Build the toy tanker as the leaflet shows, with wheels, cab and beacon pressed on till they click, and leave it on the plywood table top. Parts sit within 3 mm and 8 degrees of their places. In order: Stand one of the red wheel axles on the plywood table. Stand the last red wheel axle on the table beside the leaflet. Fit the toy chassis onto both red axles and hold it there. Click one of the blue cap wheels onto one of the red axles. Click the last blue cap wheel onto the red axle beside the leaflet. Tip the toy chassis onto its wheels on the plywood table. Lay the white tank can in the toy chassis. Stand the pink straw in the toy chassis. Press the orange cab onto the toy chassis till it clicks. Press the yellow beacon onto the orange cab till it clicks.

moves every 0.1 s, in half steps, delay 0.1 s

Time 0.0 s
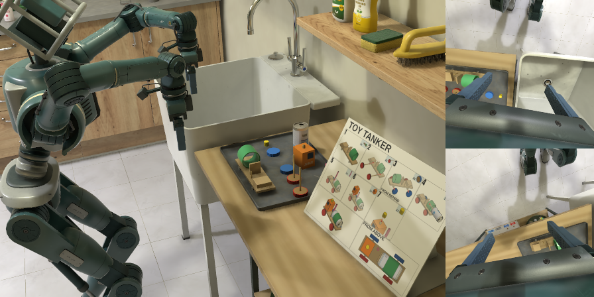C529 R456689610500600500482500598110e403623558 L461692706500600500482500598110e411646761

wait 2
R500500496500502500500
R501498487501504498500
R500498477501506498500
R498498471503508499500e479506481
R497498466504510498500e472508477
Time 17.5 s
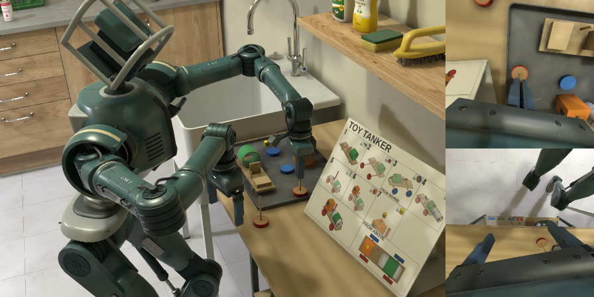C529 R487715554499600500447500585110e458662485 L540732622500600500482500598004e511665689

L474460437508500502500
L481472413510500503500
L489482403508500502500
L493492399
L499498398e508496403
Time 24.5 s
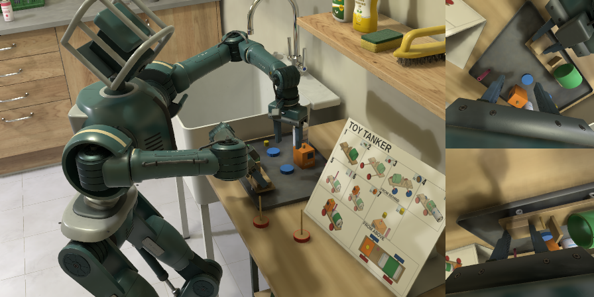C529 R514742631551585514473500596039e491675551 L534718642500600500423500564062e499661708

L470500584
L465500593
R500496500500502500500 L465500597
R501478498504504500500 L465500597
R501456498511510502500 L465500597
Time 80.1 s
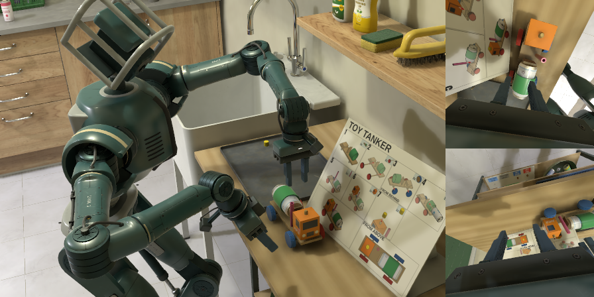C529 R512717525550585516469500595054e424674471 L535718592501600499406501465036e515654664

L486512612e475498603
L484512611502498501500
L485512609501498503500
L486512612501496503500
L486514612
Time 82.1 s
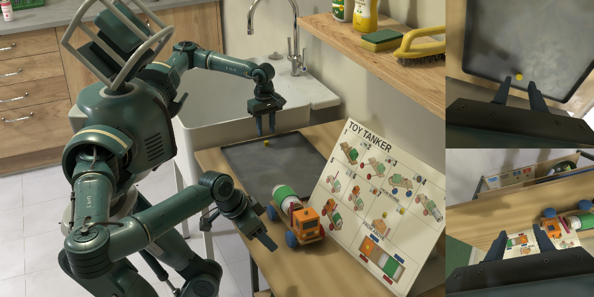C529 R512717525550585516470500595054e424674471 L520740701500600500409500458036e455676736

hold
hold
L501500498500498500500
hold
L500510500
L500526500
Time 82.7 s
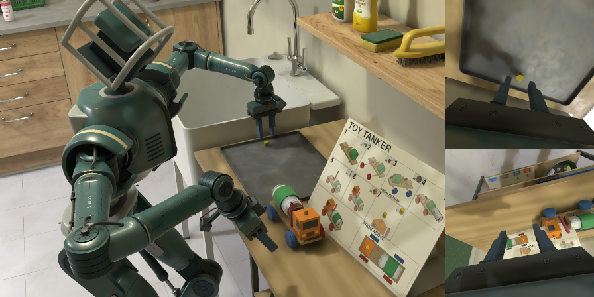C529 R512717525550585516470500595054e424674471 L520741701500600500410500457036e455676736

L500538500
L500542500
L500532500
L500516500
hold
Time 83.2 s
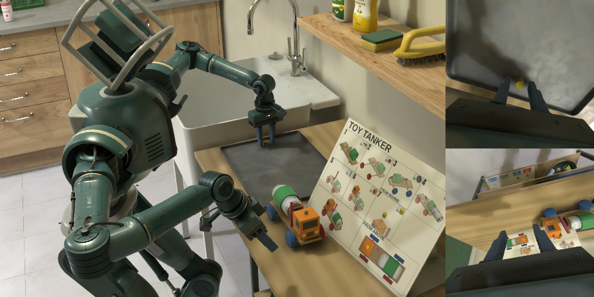C529 R512717525550585516470500595054e424674471 L520749701500600500410500457036e457675736

hold
L500500500500500500473
hold
hold
hold
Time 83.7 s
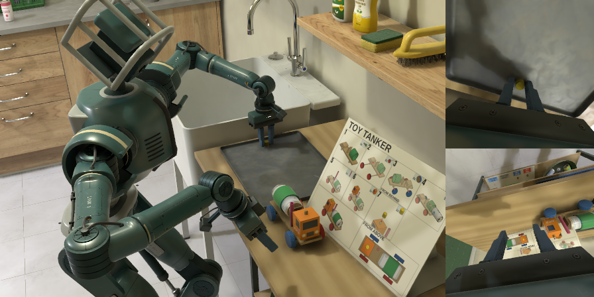C529 R512717525550585516470500595054e424674471 L520750701500600500410500457017e457675736

hold
hold
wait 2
L500478496
L502454485
L505444455
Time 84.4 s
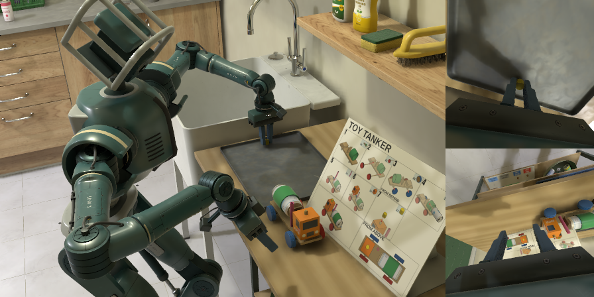C529 R512717525550585516470500595054e424674471 L520745700500600500410500457016e456675736

L511448425502502501500
L513456406
L514462400500502500500e574468471
L513468397e578460464
L514472395497502501500
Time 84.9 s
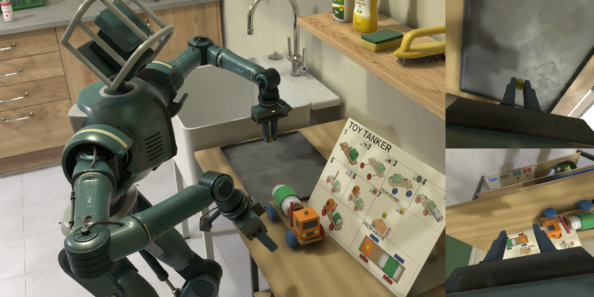C529 R512717525550585516470500595054e424673471 L524733676500600501409500458016e473668730

L513474394499504502500
L513476394
L514476395498502499500
L514478395498504499500e571468428
L514478395e568464419
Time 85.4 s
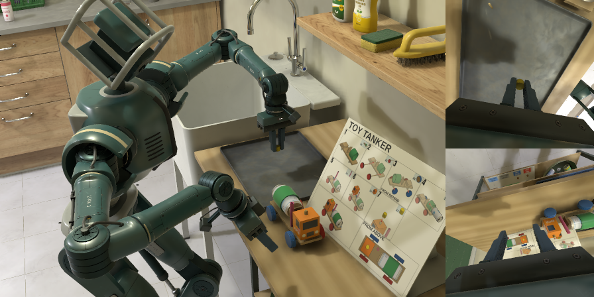C529 R512717525550585516470500595054e424674471 L527727650500600500408500460016e491662717

L515478393500502500500
L515478393500504500500
L514478395
L514478395498504499500
L514480392
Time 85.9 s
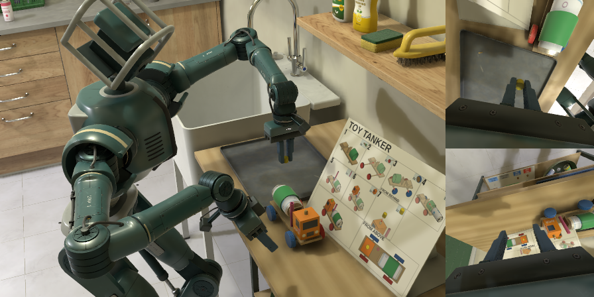C529 R512717525550585516470500595054e424674471 L532721619500600501407500464016e509654689

L514480392498502499500
L514480392500502500500e521488399
L515482393500504500500e514492400
L515482393e508496394
L515486393498502499500
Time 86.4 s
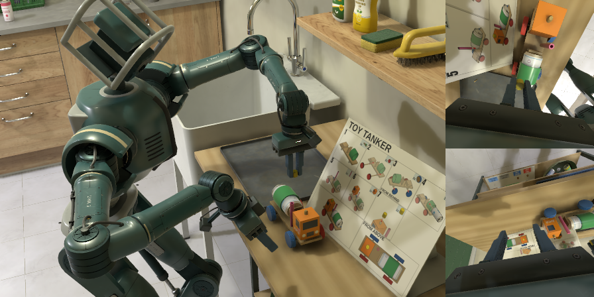C529 R512717525550585516470500595054e424674471 L535716593499600501406500466016e514652667

L515490393498502499500
L515500393
L513512401498502499500
L507528435
L506538469
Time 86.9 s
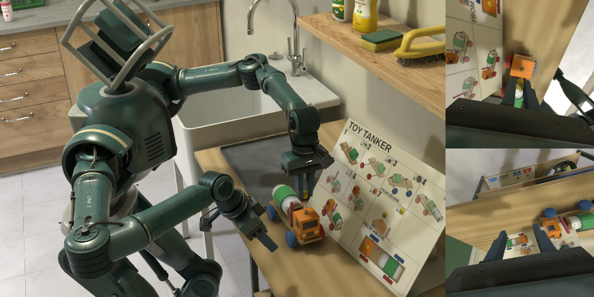C529 R512717525550585516470500595054e424674471 L539717565499600500405499468016e511657635

L504528493
L503512499
hold
hold
L500506500
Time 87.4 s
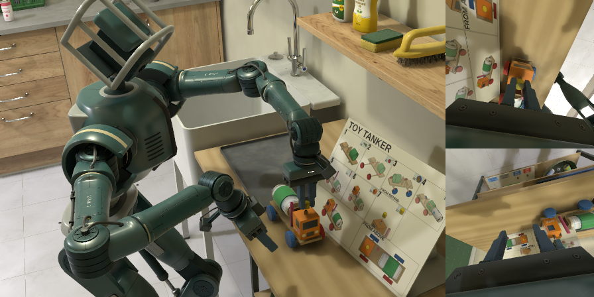C529 R512717525550585516470500595054e424674471 L539721564500600500405500468016e511659633

L497510501
L497512501
L500512500
L500512500
L500510500
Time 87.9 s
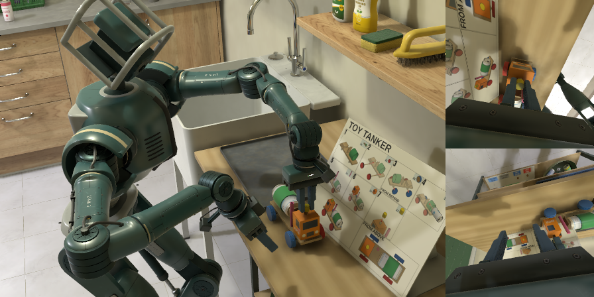C529 R512717525550585516470500595054e424674471 L539724564500600500405500468016e511661633

hold
hold
hold
L500508500
L500514500
L500518500
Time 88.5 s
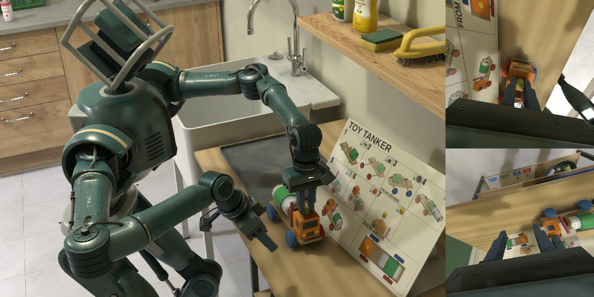C529 R512717525550585516470500595054e424674471 L539726564500600500405500468016e511662633

L500518500
hold
hold
L500508500
L500500500
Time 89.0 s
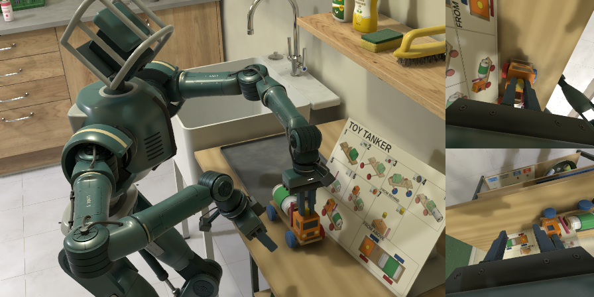C529 R512717525550585516470500595054e424674471 L539726564500600500405500468016e511662633

hold
L500500500
hold
hold
hold
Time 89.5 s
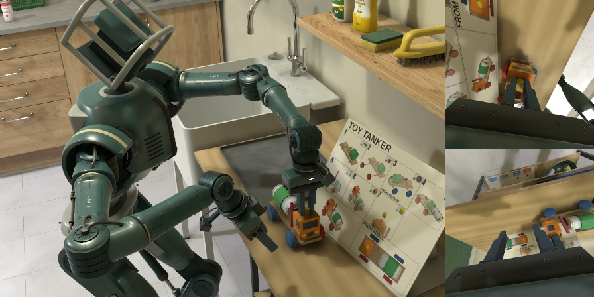C529 R512717525550585516470500595054e424674471 L539726564500600500405500468016e511662633

hold
hold
L500500500500500500518
hold
hold
hold
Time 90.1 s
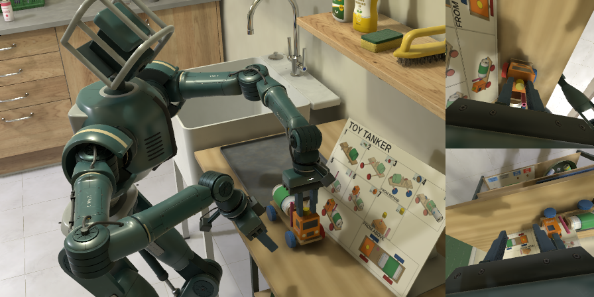C529 R512717525550585516470500595054e424674471 L539726564500600500405500468034e511662633

hold
L500484500
L500464500
L500440500
L499422502
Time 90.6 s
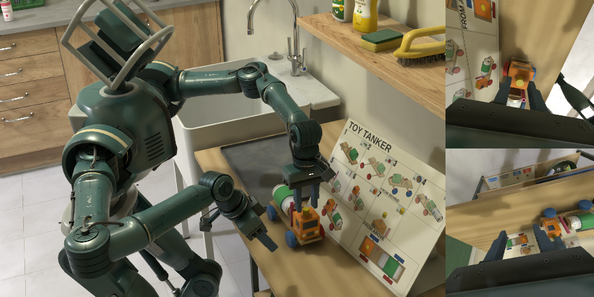C529 R512717525550585516470500595054e424674471 L539719564500600500405500468034e511658634

L500424500
L500440500
L500466500
hold
hold
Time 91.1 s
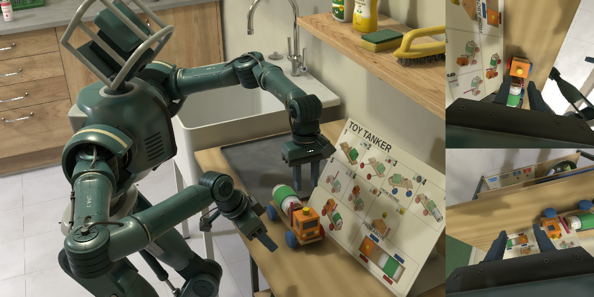C529 R512717525550585516470500595054e424674471 L539706564500600500405500468034e509652633

hold
L500500500
hold
hold
hold
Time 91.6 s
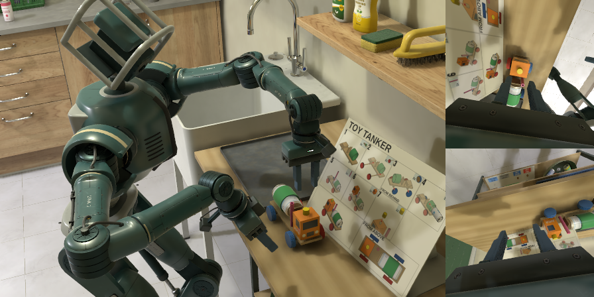C529 R512717525550585516470500595054e424674471 L539706564500600500405500468034e509652633

hold
hold
hold
hold
hold
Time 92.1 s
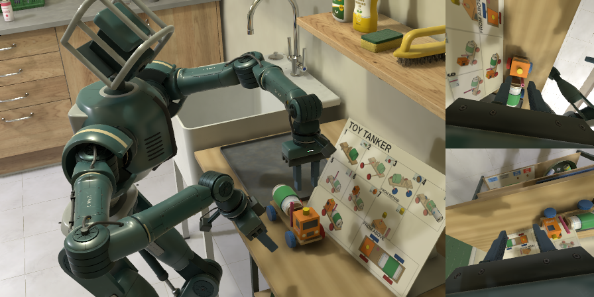C529 R512717525550585516470500595054e424674471 L539706564500600500405500468034e509652633

done
